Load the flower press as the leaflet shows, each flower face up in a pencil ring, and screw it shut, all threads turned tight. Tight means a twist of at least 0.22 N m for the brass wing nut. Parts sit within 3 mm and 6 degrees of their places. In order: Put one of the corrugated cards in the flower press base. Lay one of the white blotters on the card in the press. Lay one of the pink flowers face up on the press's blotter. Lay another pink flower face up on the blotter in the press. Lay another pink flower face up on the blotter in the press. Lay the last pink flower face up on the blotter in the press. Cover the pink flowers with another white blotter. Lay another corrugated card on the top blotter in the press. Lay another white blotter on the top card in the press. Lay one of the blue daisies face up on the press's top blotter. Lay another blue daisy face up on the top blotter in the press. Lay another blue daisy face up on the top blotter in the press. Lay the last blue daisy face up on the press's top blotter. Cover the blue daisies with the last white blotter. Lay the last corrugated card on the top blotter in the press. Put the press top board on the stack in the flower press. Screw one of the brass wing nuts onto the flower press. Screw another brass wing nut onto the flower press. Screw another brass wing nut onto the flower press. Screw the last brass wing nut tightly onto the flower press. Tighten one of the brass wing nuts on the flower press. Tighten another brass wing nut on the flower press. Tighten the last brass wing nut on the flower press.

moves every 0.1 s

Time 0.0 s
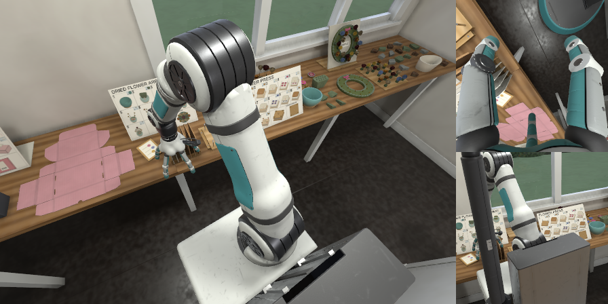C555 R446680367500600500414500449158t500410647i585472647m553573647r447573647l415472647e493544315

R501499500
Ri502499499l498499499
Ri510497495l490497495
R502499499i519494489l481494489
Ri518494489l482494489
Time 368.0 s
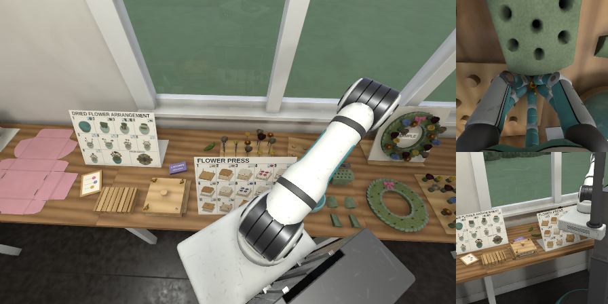C555 R614733375500600500410500457019t500483647i516495647m510514647r489514647l483495647e578582338

Rt500506500i499500500m497496500r503496500l505502500
Rt500506500m497496500r503496500l505502500
Rt500507499m500500499r504496500l505502500
Rt500507499r504495499l506502499
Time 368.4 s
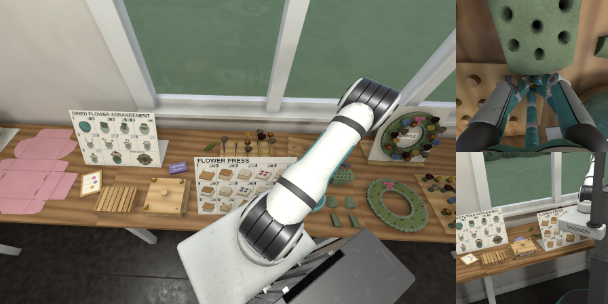C555 R614733375500600500410500457011t500488648i516495648m509513648r491511648l488496647e578582338

Rt500502499i499500499r505495499l507502500
Rr505493500l508502501
R499499499r505493501
R499488500501500499500t500507497i493502497m497495498r504493496l507502495
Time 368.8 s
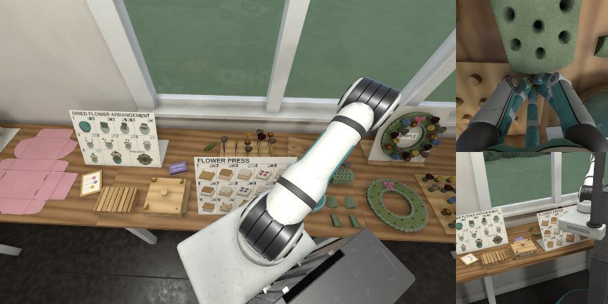C555 R614732376500600501410500457010t500488648i517495647m510514647r495509650l492497651e578582338

R499474504502499498500t500512495i488504494m493491495r507490490l512504490
R496456514506498495500t500515492i484505491m491488492r509486486l516506486
R492446521510497491500
R482441520511494490500t500512493l516504489
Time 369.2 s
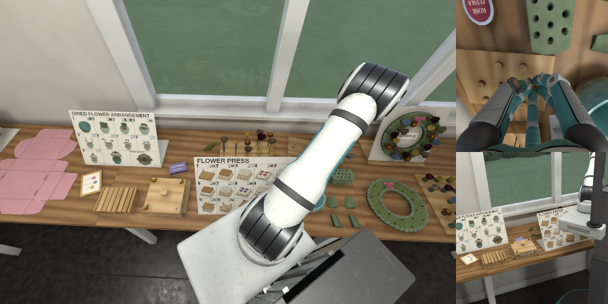C555 R613719380505600507411508456008t500491647i514495647m509513646r495509648l492499648e570568334

R472442516510491491500
R463446513508489493500
R455452512507487494500
R449458512506486495500
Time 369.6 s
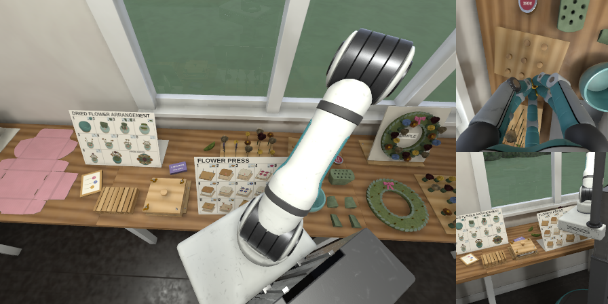C555 R598693388517596524422528444008t500491647i514495646m509513646r495510648l492499647e553550325

R445462512505486496500
R442467513504485497500
R440471513504485498500
R438474512504485499500i487505493
